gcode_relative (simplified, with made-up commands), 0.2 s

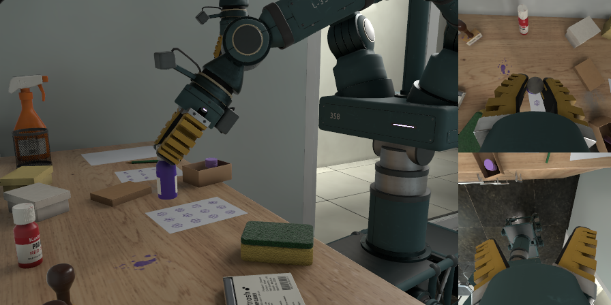R 465 -204 253, 0 0 -100, 0 -100 0, 87. L 812 118 131, 60 -20 -78, -32 -95 0, 22. Camera 1072 672 268, -54 -81 -23, -83 56 -2

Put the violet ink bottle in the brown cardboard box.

T2 G91 G1 X-32.2 Y-36.4 Z9.0 A0.0 B0.0 C0.0 S16.4
